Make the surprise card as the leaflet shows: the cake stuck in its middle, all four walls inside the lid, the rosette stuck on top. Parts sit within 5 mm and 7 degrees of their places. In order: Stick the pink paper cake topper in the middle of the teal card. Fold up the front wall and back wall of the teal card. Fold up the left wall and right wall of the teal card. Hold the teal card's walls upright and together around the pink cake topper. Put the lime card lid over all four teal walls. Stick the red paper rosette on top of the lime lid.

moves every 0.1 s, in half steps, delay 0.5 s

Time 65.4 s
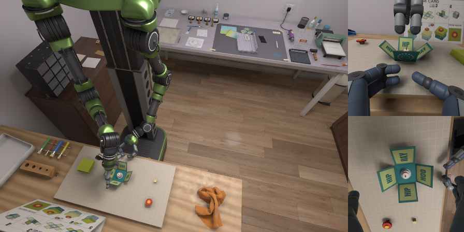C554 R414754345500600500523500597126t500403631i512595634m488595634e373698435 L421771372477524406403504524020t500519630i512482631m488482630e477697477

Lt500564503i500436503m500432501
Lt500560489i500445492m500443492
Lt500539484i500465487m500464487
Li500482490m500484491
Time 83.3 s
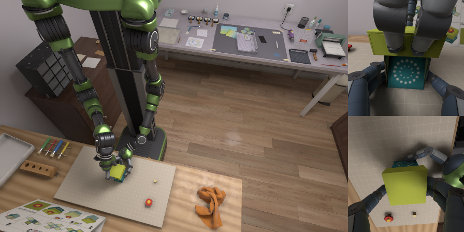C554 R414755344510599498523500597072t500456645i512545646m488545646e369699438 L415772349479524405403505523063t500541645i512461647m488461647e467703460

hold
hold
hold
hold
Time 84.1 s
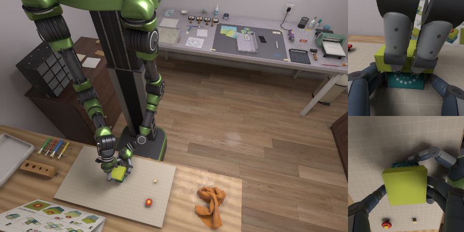C554 R414761344510599498523500597072t500456645i512545646m488545646e369699438 L415772349479524405403505523063t500541645i512461647m488461647e467703460

Li500471498m500472498
Lt500515498
Lt500509498i500489498m500490498
hold
hold
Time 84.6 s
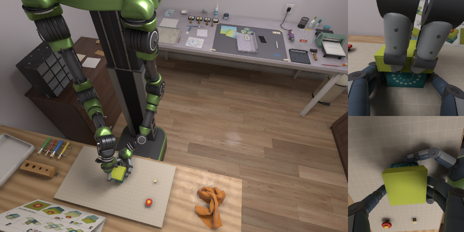C554 R414761344510599498523500597072t500456645i512545646m488545646e369699438 L415772349479524405403505523083t500551649i512451649m488450649e467703460

R500500502 L503496527
R500502502 L508494551
L514492572
R500504504 L515490580
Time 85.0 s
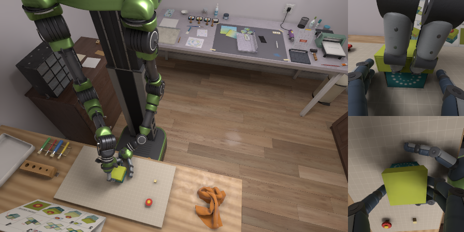C554 R414761344510599498523500597072t500456645i512545646m488545646e369699438 L415772349479524405403505523126t500573646i512427647m488427647e467703460

R500504502 L517490582
R500504502 L515490576
L512494556
L507496531
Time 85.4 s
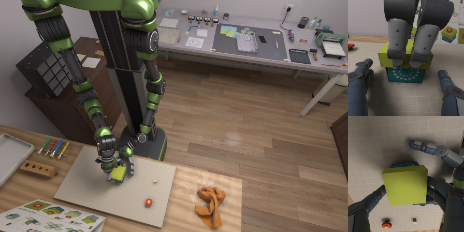C554 R414761344510599498523500597072t500456645i512545646m488545646e369699438 L416772353479524405403505523126t500575646i512426647m488426647e468703463

hold
hold
hold
hold
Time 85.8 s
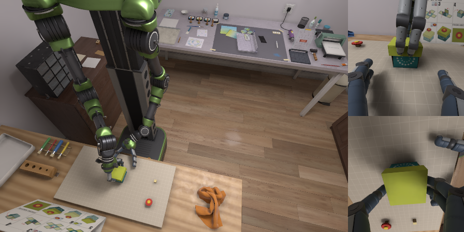C554 R414762345510599498523500597072t500456645i512545646m488545646e370699438 L419770365479524405403505523126t500575645i512426647m488426647e474699472

hold
Rt500504500i500496500m500496500 L510488499514492502500t500492500i500508500m500509500
Rt500501500i500500501m500500501 L521476494528486501500t500488500i500512500m500512500
R498496502t500498500i500502500m500502500 L531466491540480503500t500489500i500511500m500511500
R498488502t500497500i500503500m500503500 L538462488544478501500t500489499i500510499m500511499
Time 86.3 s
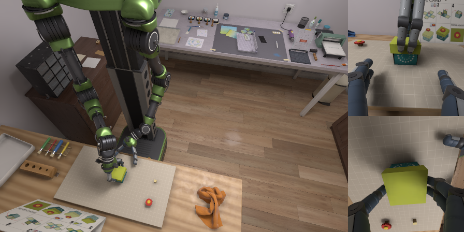C554 R414762344510599498523500597072t500456645i512545646m488545646e370699438 L419770368479524405403505523126t500575645i512426647m488426647e476698475

R498464504t500496500i500504500m500504500 L540462486544476501500t500489500i500511500m500511500
R493442505498500500500t500492500i500507500m500507500 L540462486544476501500t500489500i500511500m500511500
R470430517492506499500t500488500i500511500m500511500 L540462486546476501500t500488500i500512500m500512500
R438434529486512498500 L540464486546476501500t500489498i500511498m500512497
R404446545480522498500 L542466487546474501500t500489494i500511494m500512493
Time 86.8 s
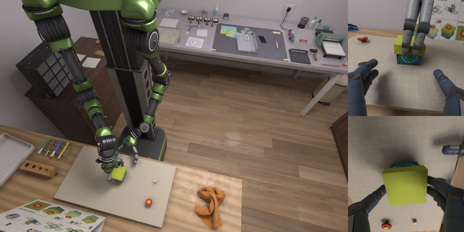C554 R414762344510599498523500597075t500455645i512546647m488546647e370699438 L422768367483535408402502519110t500565646i512437647m488437647e477697478

R383458555476526497500 L542468487546474501500t500488488i500512488m500513487
R370466560474530499500 L540470484546474501500t500492494i500504498m500502499
R366470561474530499500 L538474480546476501500t500495499i500503499m500502500
R366470561472532499500 L537476474546476501500t500497494i500504493m500503494
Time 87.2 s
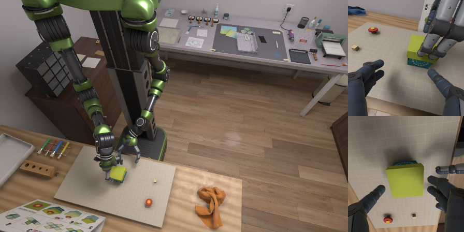C554 R413755345511599497523501597089t500447646i512553647m488553647e369700439 L428762365493557418400498507085t500552646i512449647m488450647e475695483

R373472558474530499500 L538482464546480501500t500499499i500502498m500503497
R408480544480522500500 L549490437544490503500t500497498i500502499m500503498
R449488524 L561498408540502505500t500501499i500498500m500498500
L564510384536510506500t500498499i500502498m500501499
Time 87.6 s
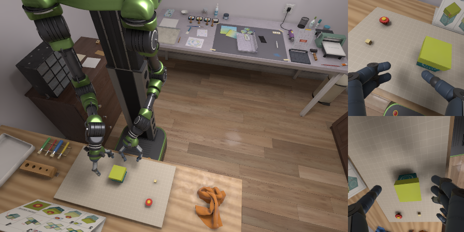C554 R396747352511598483536512593100t500441646i512558647m488558647e359704455 L434758362502576434400497493056t500537637i512464638m488465637e470696482

L563518370531516508500t500500496i500501496m500500496
R500500500 L560524364529516507500t500500499i500499500m500499500
L558526364529516507500t500498499i500501500m500501500
L555526367529516507500t500501500i500500499m500500499
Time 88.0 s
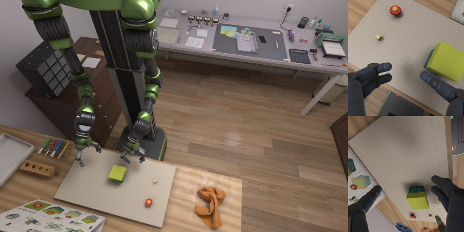C554 R378743360508595469549523584101t500441646i512559647m488559647e350705473 L440755358507588453402499482052t500535635i512466636m488466636e464701470

L553526371529516507500t500498499i500502499m500502499
L550526379532512504500t500496498i500504498m500504498
L542526394530506499500t500500498i500500497m500500498
L528516429522502499500t500500499i500500499m500500499
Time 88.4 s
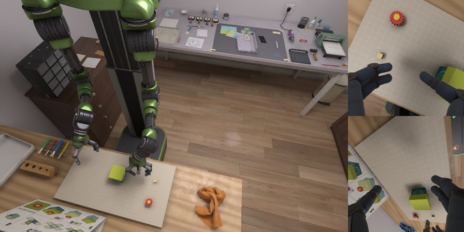C554 R374742362507594466552526582101t500441646i512559647m488559647e350705475 L450758338501596473401498488050t500534632i512466635m488467634e461705441

L514508465t500503500i500497500m500497500
Lt500502500i500499499m500499499
hold
hold
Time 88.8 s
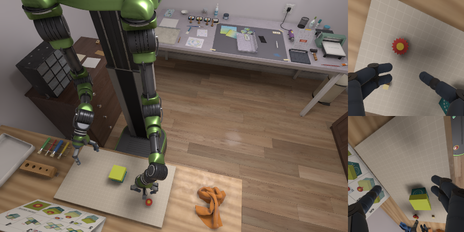C554 R374742362507594466552526582101t500441646i512559647m488559647e350705475 L459763317496599490400496496047t500532632i512468634m488468634e466698408

hold
hold
hold
R498500500 L498498500
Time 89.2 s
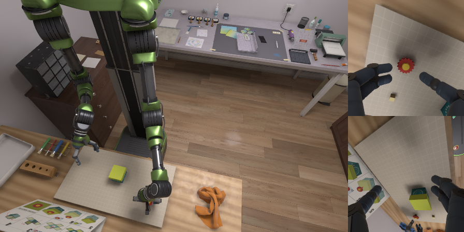C554 R374742361507594466552526582101t500441646i512559647m488559647e349705476 L463766307496600500400496497049t500533631i512467633m488467633e469690392

hold
R498500502 L498498502
R498500502
hold
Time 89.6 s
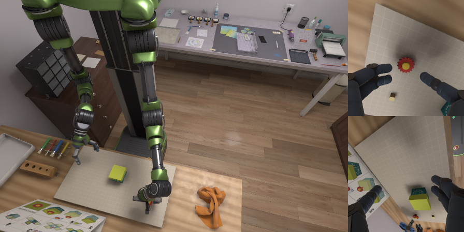C554 R374742362507594466552526582101t500441646i512559647m488559647e350705476 L462766308497600500400496497050t500534631i512467631m488467632e469690391

hold
L498516500
L498534500
L498542500
L498538502
L498524502
